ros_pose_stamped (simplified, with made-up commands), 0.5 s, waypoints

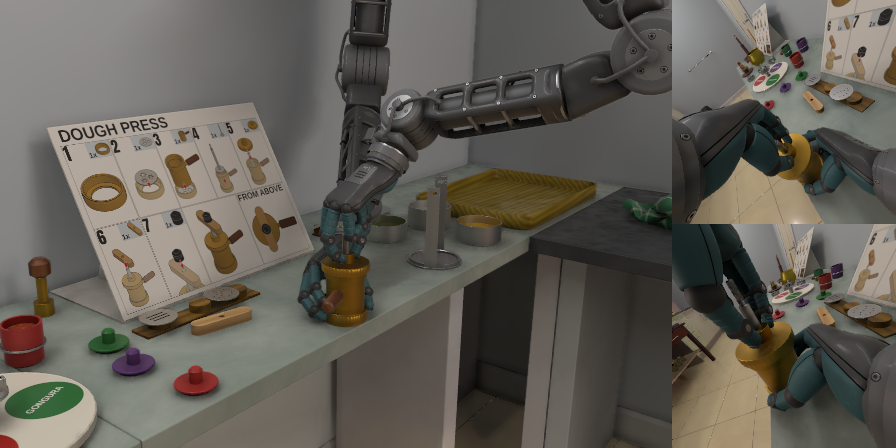R 226 167 781, -14 80 -58, 98 18 0, 57, tips 15 10 125, 24 80 125, 6 86 125, -10 41 57. L 226 165 869, 3 -1 -100, -92 -40 -3, 17, tips 14 -31 124, 24 -63 126, 6 -63 125, -10 -43 56. Base. Camera 530 1165 1215, -27 -92 -28, -96 28 1
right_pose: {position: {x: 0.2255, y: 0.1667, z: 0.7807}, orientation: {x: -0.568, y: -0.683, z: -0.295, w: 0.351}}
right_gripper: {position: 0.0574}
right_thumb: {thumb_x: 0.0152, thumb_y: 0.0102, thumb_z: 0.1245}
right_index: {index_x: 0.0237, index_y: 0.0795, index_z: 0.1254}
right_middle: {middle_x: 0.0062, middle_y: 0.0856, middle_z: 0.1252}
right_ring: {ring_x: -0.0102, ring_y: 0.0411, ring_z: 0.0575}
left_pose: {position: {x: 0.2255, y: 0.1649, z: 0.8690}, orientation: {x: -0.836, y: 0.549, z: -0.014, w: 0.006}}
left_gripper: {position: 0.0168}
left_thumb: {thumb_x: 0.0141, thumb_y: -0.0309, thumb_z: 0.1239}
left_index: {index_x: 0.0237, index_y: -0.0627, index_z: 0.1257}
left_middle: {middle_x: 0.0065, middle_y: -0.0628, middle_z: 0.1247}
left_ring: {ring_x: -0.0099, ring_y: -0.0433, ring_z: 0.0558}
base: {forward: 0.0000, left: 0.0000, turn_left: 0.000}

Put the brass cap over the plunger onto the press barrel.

right_pose: {position: {x: 0.2262, y: 0.1669, z: 0.7807}, orientation: {x: -0.568, y: -0.683, z: -0.294, w: 0.352}}
right_gripper: {position: 0.0426}
right_thumb: {thumb_x: 0.0170, thumb_y: 0.0380, thumb_z: 0.1197}
right_index: {index_x: 0.0231, index_y: 0.0705, index_z: 0.1244}
right_middle: {middle_x: 0.0061, middle_y: 0.0683, middle_z: 0.1222}
right_ring: {ring_x: -0.0102, ring_y: 0.0429, ring_z: 0.0558}
left_pose: {position: {x: 0.2259, y: 0.1636, z: 0.8656}, orientation: {x: -0.445, y: 0.896, z: -0.012, w: -0.008}}
left_gripper: {position: 0.0017}
left_thumb: {thumb_x: 0.0164, thumb_y: -0.0539, thumb_z: 0.1159}
left_index: {index_x: 0.0216, index_y: -0.0473, index_z: 0.1205}
left_middle: {middle_x: 0.0064, middle_y: -0.0531, middle_z: 0.1208}
left_ring: {ring_x: -0.0099, ring_y: -0.0429, ring_z: 0.0558}
base: {forward: 0.0001, left: 0.0000, turn_left: 0.000}
